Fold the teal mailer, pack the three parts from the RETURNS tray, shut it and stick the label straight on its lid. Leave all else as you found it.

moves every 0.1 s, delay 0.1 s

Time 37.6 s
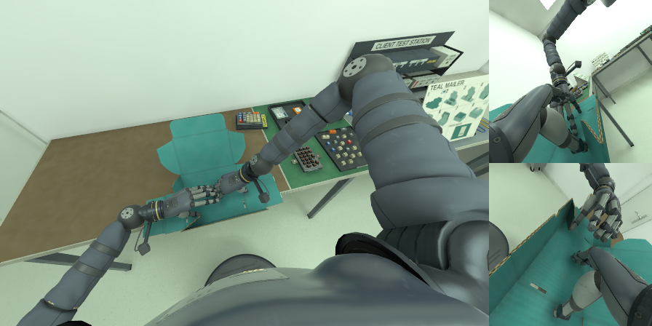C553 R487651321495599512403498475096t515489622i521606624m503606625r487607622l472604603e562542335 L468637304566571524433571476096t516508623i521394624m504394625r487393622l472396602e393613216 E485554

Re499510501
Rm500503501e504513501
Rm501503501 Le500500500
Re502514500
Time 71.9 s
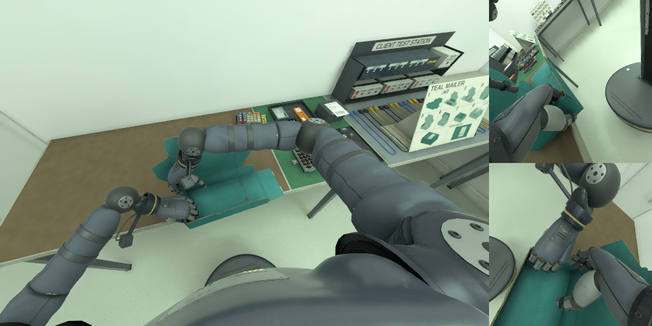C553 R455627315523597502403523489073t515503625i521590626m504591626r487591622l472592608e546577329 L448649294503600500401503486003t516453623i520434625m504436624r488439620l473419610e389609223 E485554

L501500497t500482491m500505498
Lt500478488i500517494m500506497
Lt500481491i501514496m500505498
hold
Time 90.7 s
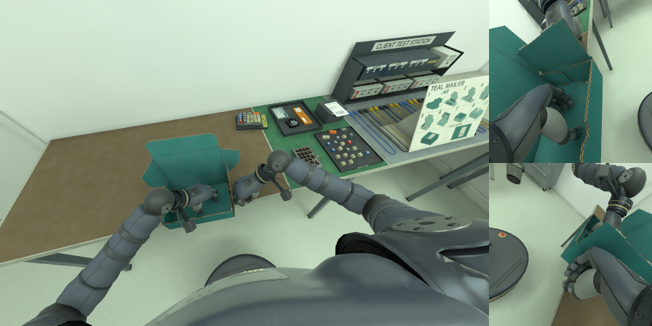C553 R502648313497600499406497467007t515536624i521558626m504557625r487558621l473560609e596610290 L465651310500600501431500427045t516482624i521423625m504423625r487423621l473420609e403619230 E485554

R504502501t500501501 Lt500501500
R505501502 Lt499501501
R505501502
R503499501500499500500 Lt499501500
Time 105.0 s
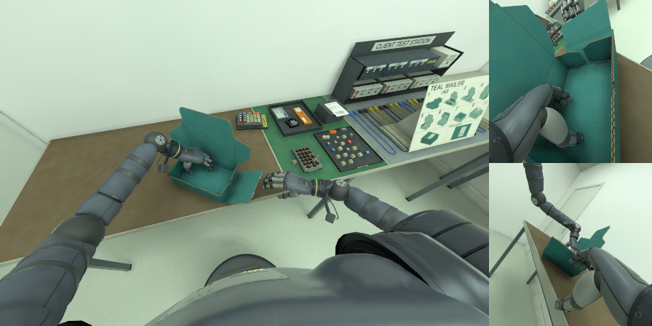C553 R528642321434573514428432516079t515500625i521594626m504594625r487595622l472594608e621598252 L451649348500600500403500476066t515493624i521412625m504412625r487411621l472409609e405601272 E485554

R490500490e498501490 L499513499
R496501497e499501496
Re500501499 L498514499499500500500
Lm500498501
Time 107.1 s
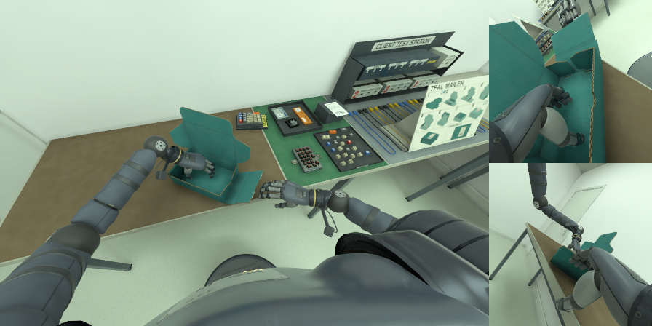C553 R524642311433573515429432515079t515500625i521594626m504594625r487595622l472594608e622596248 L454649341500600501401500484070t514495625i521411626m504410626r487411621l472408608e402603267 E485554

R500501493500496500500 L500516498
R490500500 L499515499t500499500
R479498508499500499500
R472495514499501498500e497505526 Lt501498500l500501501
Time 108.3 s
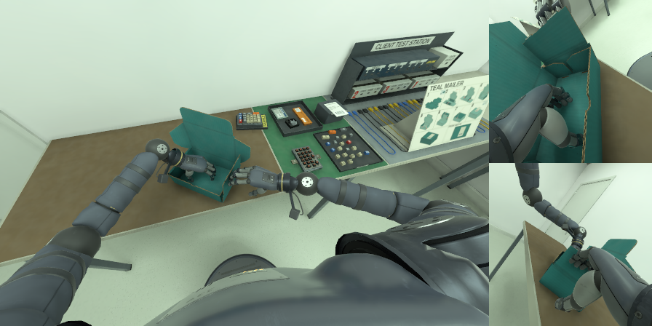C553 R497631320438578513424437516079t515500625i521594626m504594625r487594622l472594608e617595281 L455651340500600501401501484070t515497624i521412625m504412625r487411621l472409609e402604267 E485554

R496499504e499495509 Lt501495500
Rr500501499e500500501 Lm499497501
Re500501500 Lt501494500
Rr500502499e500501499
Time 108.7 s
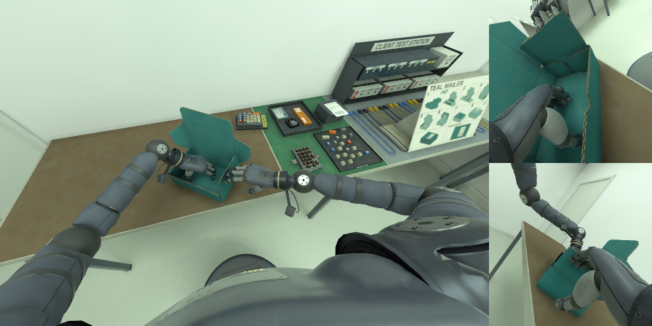C553 R495630321438577513424437516079t515500625i521594626m504594625r487594622l472594608e616591287 L455651340500600501401501484070t515496624i521411625m504412625r487411621l472409609e402604267 E485554

Rr500501500e500500500
Re500500500
Re500500500 Lt501494501m499497502
Re500500500
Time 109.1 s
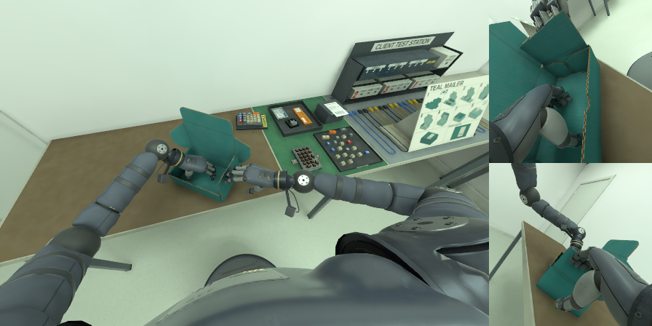C553 R495630320438577513424437516079t515500625i521594626m504594625r487594621l472594608e616591287 L455651340500600501401501484070t515496624i521411625m504411625r487411621l472409609e402604267 E485554

R496499501 Lt501493501
R489494499500501501500e496485524
R490496502500503499500r500501501e495471536 Lm498496502
R493499505499505497500e493471534 Li499500500
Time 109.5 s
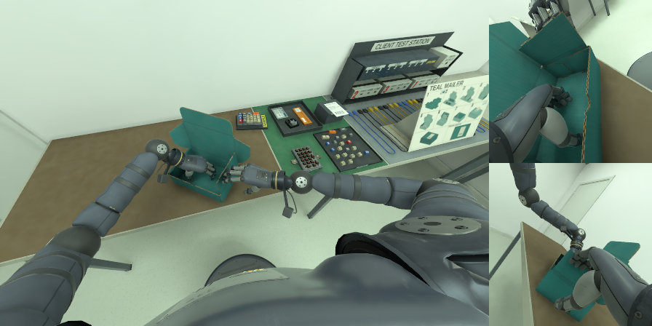C553 R492628320437577514425436516079t515500625i521594626m504594625r487594621l472594608e616589292 L455651340500600502401501484070t515496624i521410625m504412625r487411621l472409609e402604267 E485554

R494501506499506495500 Lt502492500i500501500
R490501504499506496500r500501500
R482503504498508497500
R477507504497510495500
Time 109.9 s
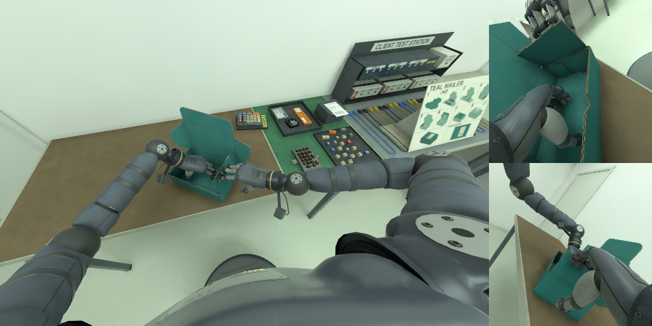C553 R489628321443580518424440524079t515500625i521594626m504593625r488594622l472594608e612579304 L455651340500600502401501484070t515496624i521411625m504412625r487411621l472409609e402604267 E485554

R477510503497511493500
R479513501496511491500 Lm499495501
R483516499495510491500r500500499 Lt502491500
R487515498496508492500 Lt502491501
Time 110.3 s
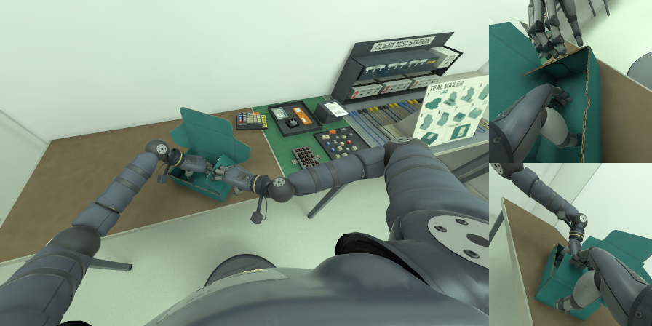C553 R481633321455586523423449539079t515500625i521594626m504594625r488595622l472594608e599579315 L455651340500600502401501484070t515496624i521411625m504411625r487411621l472409609e402604267 E485554

hold
R497503501499501498500
hold
R499502502499500500500 Li500502500m498496502
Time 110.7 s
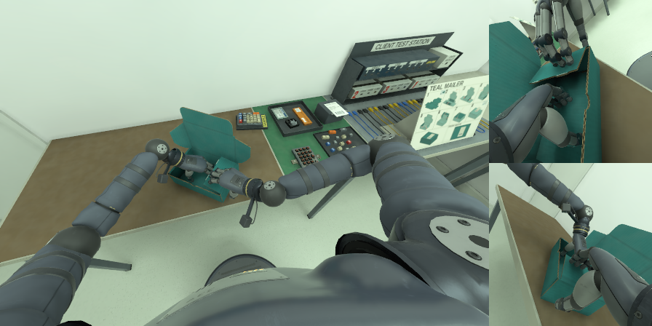C553 R479635320461589523423455544080t515500625i521594626m504595625r488595621l472594608e592580319 L455651340500600501401500484070t515495625i521411625m504411625r487411621l472409609e402604267 E485554

hold
Rm501499501
hold
R500502504500496500500
R503502507500490500500m501499500 Lt503491500
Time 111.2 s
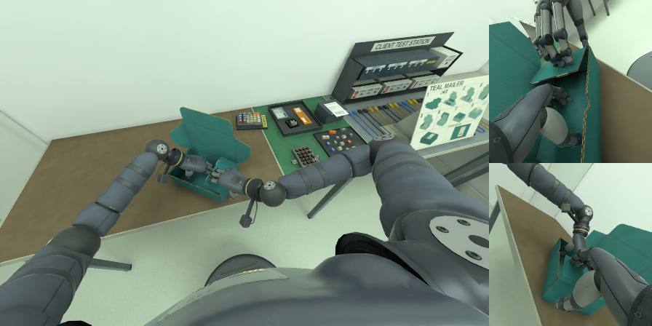C553 R479635320460589523423454544080t515500625i521594626m504595626r488595621l472594608e592581319 L455651340500600502401500484069t515495625i521412625m504411625r487411621l472409609e402604267 E485554

R504501509499486500500e508477505 Li500499500
R504501509499484500500e505472508
R504501510499483499500m500498500e503475507
R504502510499482499500e502482504 Lt503491500m499496502
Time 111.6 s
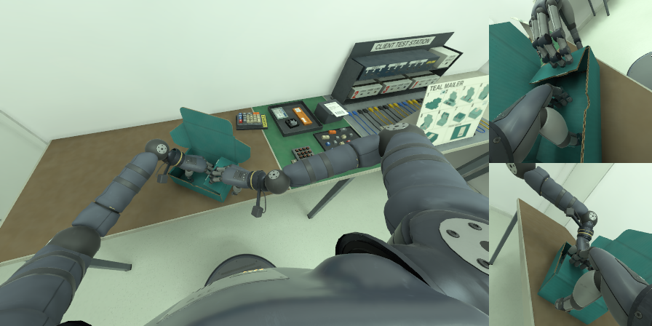C553 R481635323456589514415454527080t515500625i521594626m505595625r488595621l472594608e595573321 L455651340500600502401501485069t515495624i521411625m504411625r487411621l472409609e402604267 E485554

R503502510500482500500e502489502
R502502510500482500500m499498500
R502502509499483499500
R501502509499484499500
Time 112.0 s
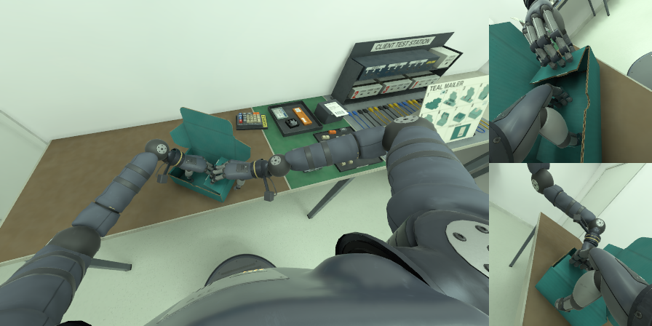C553 R482635325454589503411454504079t515500625i521594626m504594625r488595621l472594608e596568321 L455651340501600502401501485069t515495624i521411625m504411625r487411621l472409609e402604267 E485554

R501502507499488500500e500513496
hold
Lm498497502
hold
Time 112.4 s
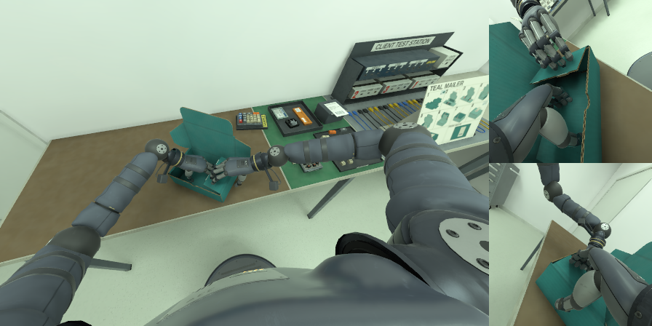C553 R483635327454589496411454492079t515500625i521594626m504594625r488595621l472594608e597572320 L455651340501600502401501484069t515495624i521411625m504411625r487411621l472409609e402604266 E485554

Lt502490501
R499500502500500496500
R498497502501500490500m501498500
R497495501501500486500
R497494501500501484500 Lm498496501
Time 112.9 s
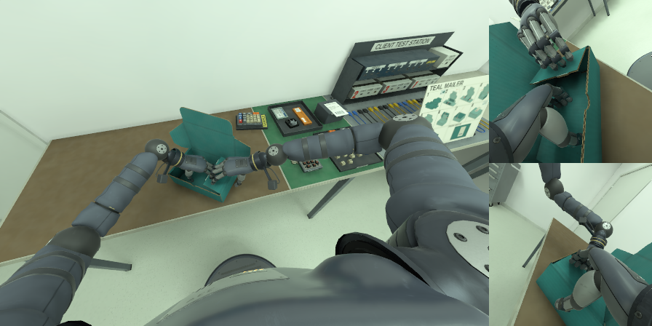C553 R483635327458591496410458492079t515500625i521594626m504594625r488595621l472594608e593565324 L455651340500600502401501485069t515496625i521411625m504411625r487411621l472409609e402604267 E485554

R498495500500504484500
R498496499500509486500 Lt503490500
R499497497500513490500m500501500
R499500497500516495500e466469500
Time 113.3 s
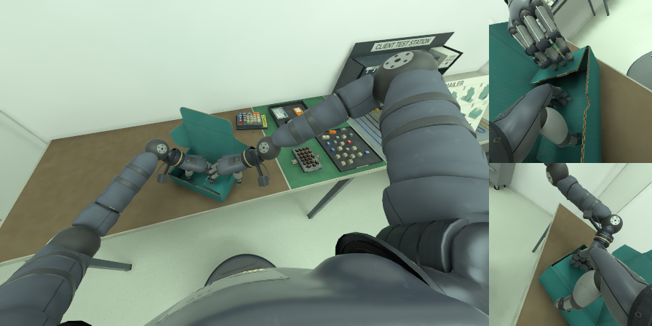C553 R482632326480598499402480498079t515500625i521594626m504593625r488595621l472594608e574536332 L455651340500600501401500485069t515495625i521411625m504411625r487411621l472409609e402604267 E485554

R499503496500518500500e485493501
R499505495500518503500e495506503
R498506495502517507500e498518504 Lm499498502
R497507495503516509500e505527505
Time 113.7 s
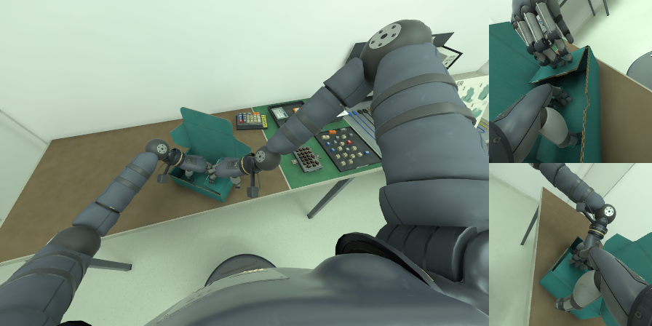C553 R482632323482598504404481522079t515500625i521594626m505594625r488595621l472594608e565530332 L455651340500600502401500485069t515495624i521411625m504410625r487411621l472409609e402604267 E485554

R496507496504515510500m499499501e507534505
R495507497504514511500e508542503
R497506498503511509500e507536501 Lm499498501
R498504501e504518500
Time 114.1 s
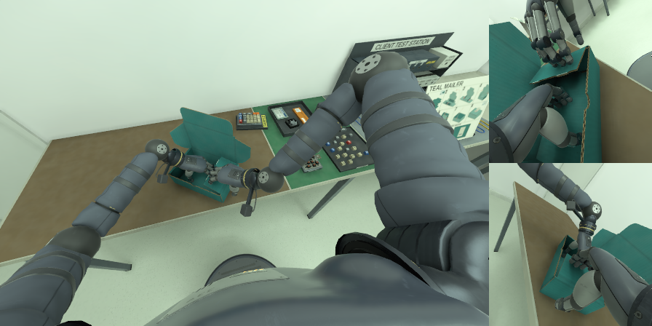C553 R480634321470594515415466541079t515500625i521594626m504593625r488595621l472594608e567543334 L455651340500600502401501485069t515495624i521411625m504411625r487411621l472409609e402604267 E485554

Re500504500
L500515499498500500500m498498502
hold
Rm500501500
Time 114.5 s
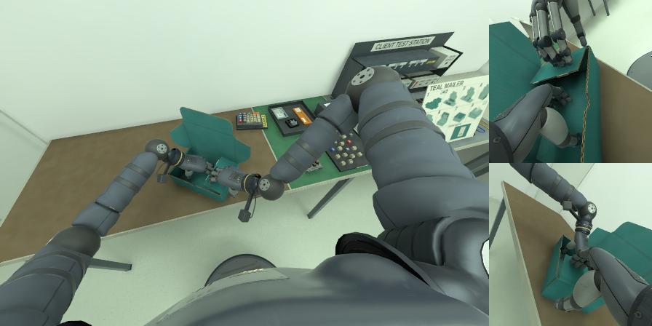C553 R480634321467593518419462545079t515500625i521594626m504593626r488595621l472594608e568547334 L455651340500600501401500485069t515495624i521411625m504411625r487411621l472409609e402604267 E485554

R500502504500496500500e509504498
R502502506500489501500e526506495 Lm499498502
R505502508500484502500e532506492
R505502509500483502500e528505492
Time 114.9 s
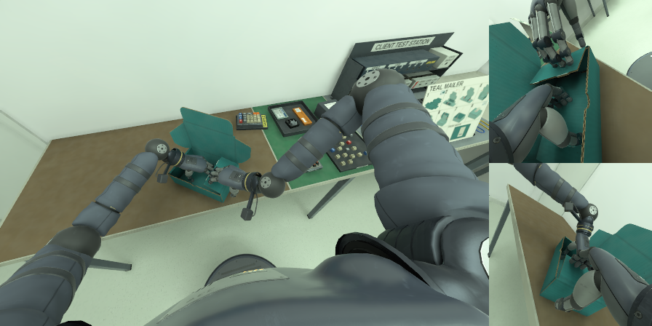C553 R480635321465592516416462539079t515500625i521594626m504593626r488595621l472594608e573549333 L455651340501600501401501485069t515495624i521411625m504411625r487411621l472409609e403604267 E485554

R503502509500483502500
R502502509500483502500m500500499
R502503508500483502500
R501503508499484501500 Lt502494501m499497501
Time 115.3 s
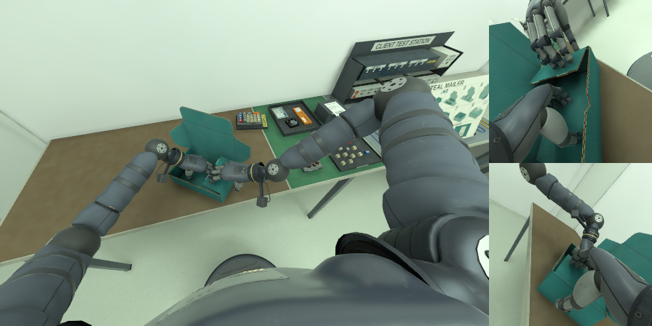C553 R481634323460591509411459519079t515500625i521594626m504594626r488595621l472594608e585552330 L455650340501600501401501485067t516493624i521411625m504412626r487411621l472409609e402604267 E485554

R502503509499486501500
R502503509500486501500m501500501e524555473 Lt502496501
R503504509500486501500e513546477 Lt501497500m499496501
R501502506500491501500e504527487 Lt501498500
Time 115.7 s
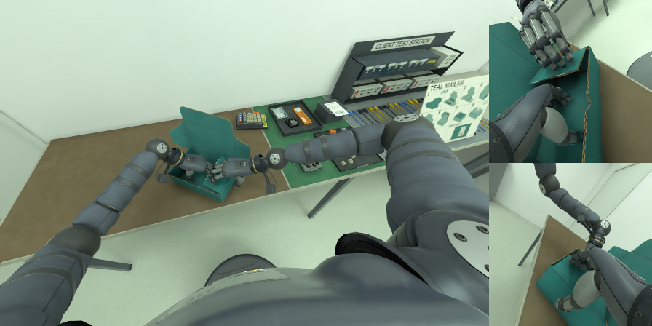C553 R482635326457590499410457499080t515500625i521594626m504595624r488595621l472594608e596570321 L455650340500600501401500485065t516491625i521411625m504412625r487411621l472409609e402604267 E485554

Rm500497500e501509496 Lt501498500
R498501502499499500500 Lt501499500
Rm500496500 Lm499495501
Lt501500500
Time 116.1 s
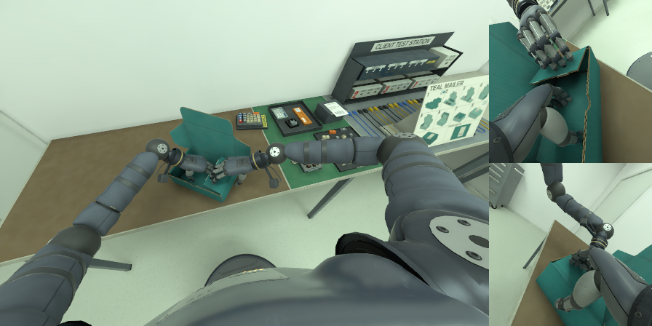C553 R483635327457590495411456489080t515500625i521594626m504595625r488595621l472594608e597577317 L455651340500600501401500485065t515492625i521411625m504412625r487411621l472409609e402604267 E485554

Lt501501500
hold
Rm500497501e502509495 Lt501502500m499494501
Re503518489 Lt501502501
Re502521487 Lt501503501
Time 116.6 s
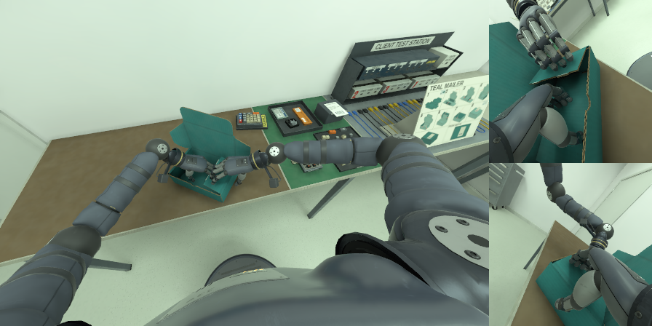C553 R483635327456590495411456488079t515500625i521594626m504594625r488595621l472594608e597579317 L455651340500600501401500485066t515492624i521411625m504413625r487411621l472409609e402604267 E485554

Rm500497500e501522487 Lm499493502
Re500523486 Lt500504500
Re499524484
Re497525483 Lt500504500
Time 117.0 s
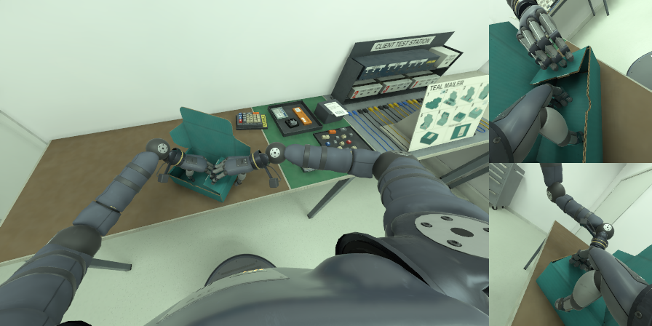C553 R483635327456590494411456489079t515500625i521594626m504593626r488595621l472594608e598588311 L455651340500600501401500485066t515493625i521411625m504413625r487411621l472409609e402604267 E485554

Re496525483 Lt500505500m499492501
Re494525482
Rm500498500e493524482 Lt500506500m499491501
Rm500499500
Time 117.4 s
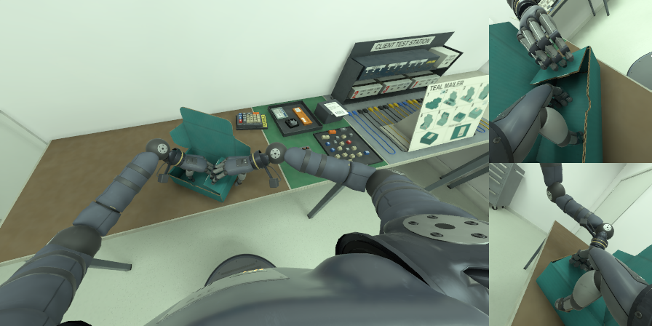C553 R483635327456590495411456489079t515500625i521594626m504593626r488595621l472594608e596599303 L455651340500600501401500484066t515493625i521411625m504413625r487411621l472409609e402604267 E485554

Re498507495
Lt500507500m500490501
hold
Rm500499500 Lt500508500
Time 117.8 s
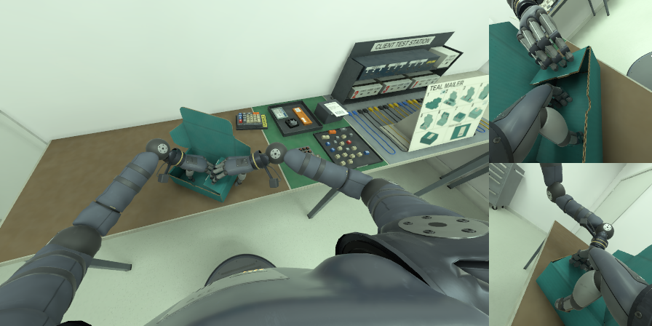C553 R483635327456590495411456489079t515500625i521594626m504593625r488595621l472594608e595603300 L455651340500600501401500484067t515493625i521411625m504412625r487411621l472409609e402604267 E485554

R499501501500502499500
R498500499500507496500
R498499497500511492500m499500500 Lt499508499
R497498496500513491500
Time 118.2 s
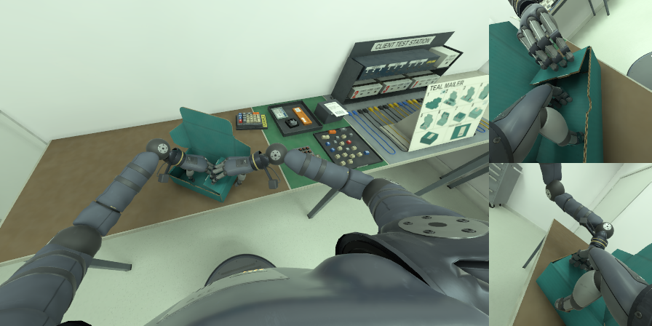C553 R483635327458591497410458492079t515500625i521594626m504594625r488595621l472594608e596603300 L455651340500600501401500484068t516494625i521411625m504410625r487411621l472409609e402604267 E485554

R497498495499514491500 Lt499508499m500494501
R496497495499514491500 Lt499509499m500495501
R496498496499515492500
R496500497499515497500m501498500
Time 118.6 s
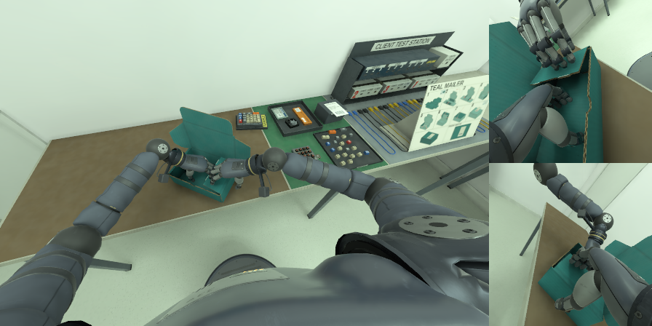C553 R482633324470595503405470511079t515500625i521594626m503594625r488595621l472594608e595603300 L455651340500600501401500484069t516494624i521411625m504409625r487411621l472409609e402604267 E485554

R496503497500515503500 Lm500496501
R496504496502514505500
R496504496502514505500 Lm500497502
R495504496502514504500 Lt498509499
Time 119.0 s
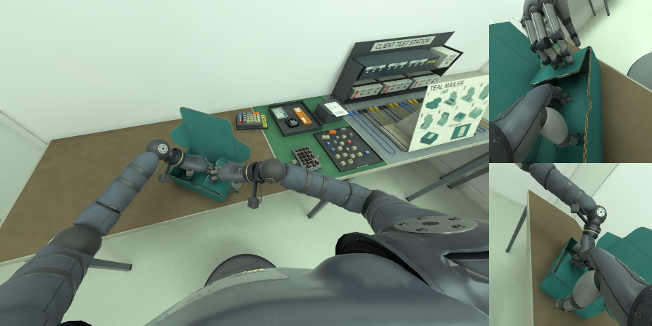C553 R481633322470595510410468531079t515500625i521594626m504594625r488595621l472594608e594610293 L455651340500600501401500484069t516495624i521411625m504410625r487411621l472409609e402604267 E485554

R495505497502513504500
R497503499501508502500
Lm500497502
Lt499503500m500498501
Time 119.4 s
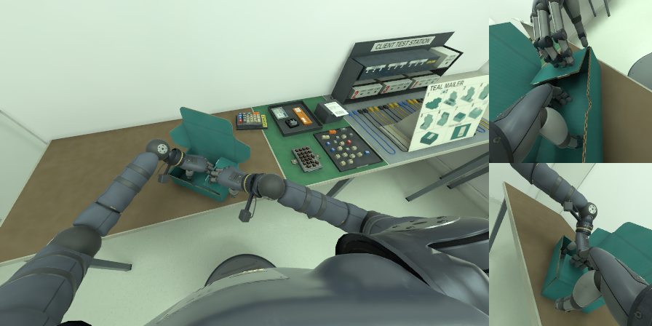C553 R480634320467593518419462545079t515500625i521594626m504593625r488595621l472594608e591617282 L455651340501600502401501484075t514500624i521411625m504409625r487411621l472409609e402605267 E485554

Rm499500500 Lt500501500
R498504502500500500500t500504500i500496500m500495500r500494500l500495502 Lt500498500m500499501
R494510502500502501500t500511500i500489500m500488500r500487500l500488502 Lt500497501m500500502
R492516502500503501500t500511500i500489500m500488500r500487500l500488501 Lt501496501
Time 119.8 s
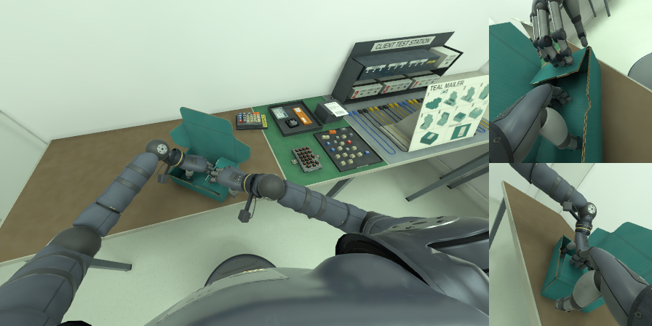C553 R480634320467593518419462545078t515500625i521593626m504593625r488594621l472593608e591618281 L455651340501600502401501484077t514501624i521411625m504409625r487411621l472409609e402605266 E485554

R494517502499502498500t500511500i500489500m500488500r500487500l500489500 Lt501495501m500501502
R496513503498501494500t500510500i500489500m500488500r500488500l500491499 Lt501494501
R493509505500500492500t500510500i500488500m500501500r500488500l500489500 Lt501493501m500502502
R490507506501499491500t500509500i500495500r500488500l500488500 Lt501492501
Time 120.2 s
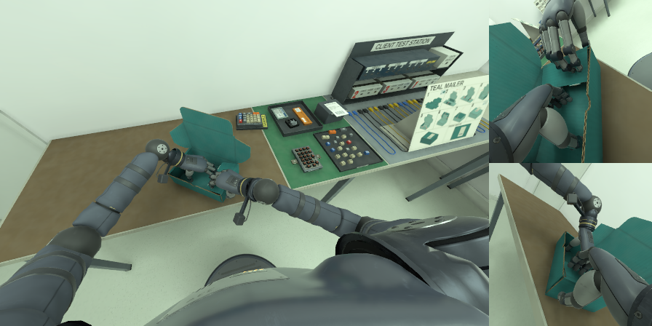C553 R478640321469593519420463547054t515512625i521581626m504582625r488579621l473579609e587620279 L455651340501600502401502484076t514501624i521411625m504409625r487411621l472409609e402605267 E485554

R493509505499498491500t500502500i500500499m500502500r500501500l500499500 Lt501491500m500503501
R496509505496496493500t501508499i500498500m500494500r500501500 Lt502490500m501504501
R498510505494496495500t501508499r500501500 Lt502489500
R499509505494496495500i500496500r500499500 Lt502488501m501505501
